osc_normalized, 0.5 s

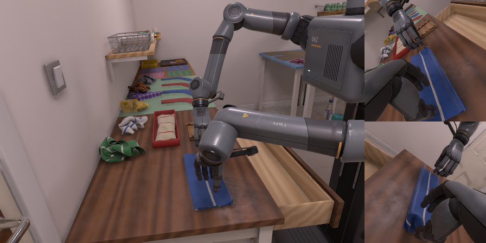R 532 -32 866, 0 4 -100, 13 99 4, 40, tips 17 18 124, 26 75 125, 6 75 124, -15 75 121. L 548 212 867, 0 -1 -100, -14 99 -1, 40, tips 17 -19 124, 26 -75 124, 6 -75 124, -15 -76 121. Base. Camera 632 783 1325, -1 -91 -41, -100 5 -8

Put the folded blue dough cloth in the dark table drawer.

[0.224, 0.140, -0.040, -0.070, 0.013, 0.292, 0.16, 0.000, 0.000, 0.000, 0.000, 0.000, 0.000, 0.000, 0.000, 0.000, 0.000, 0.000, 0.000, 0.031, -0.008, -0.027, 0.032, 0.010, -0.120, 0.16, 0.000, 0.000, 0.000, 0.000, 0.000, 0.000, 0.000, 0.000, 0.000, 0.000, 0.000, 0.000, 0.000, 0.000, 0.000]
